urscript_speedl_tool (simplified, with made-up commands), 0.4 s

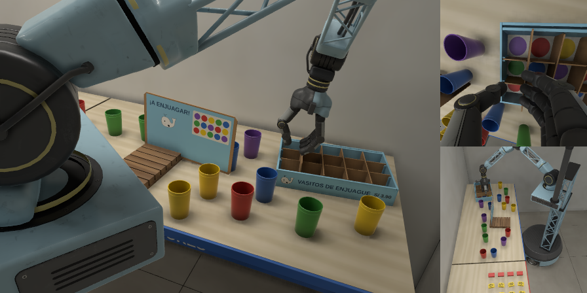R 258 466 894, -15 99 3, 96 15 -22, 25, tips 0 -25 176, 30 23 178, 0 23 178, -30 23 178. Base. Camera 584, 3 49 87, 100 -5 0

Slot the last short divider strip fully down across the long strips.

speedl(in_tool([-0.002, 0.002, 0.023, 0.00, 0.00, 0.00]), a=5)
rq_move(212)
set_thumb([0.000, 0.000, 0.000])
set_index([0.000, 0.000, 0.000])
set_middle([0.000, 0.000, 0.000])
set_ring([0.000, 0.000, 0.000])
set_base([0.000, 0.000, 0.000])
